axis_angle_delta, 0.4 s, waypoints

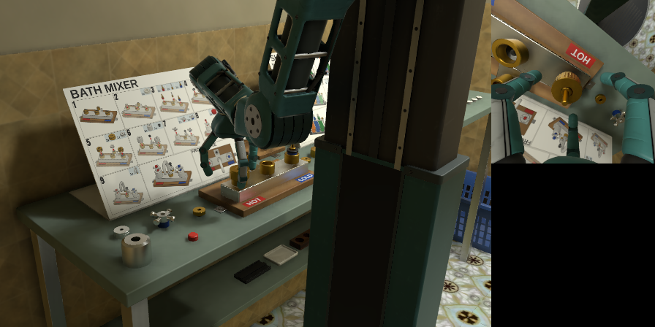R -109 -364 79, 0 0 -100, 100 4 0, 102, tips 0 -64 153, 49 28 153, -49 28 153. Base. Camera 620 369 526, -67 -64 -38, -69 72 1

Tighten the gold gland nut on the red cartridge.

position: -0.6 0.2 0.0; rotation: -0.01 0.02 1.00 18.0; gripper: 7.0; thumb: 0.0 1.4 0.0; index: -1.6 -0.9 0.0; middle: 1.6 -0.9 0.0
base: 0.0 0.0 0.0
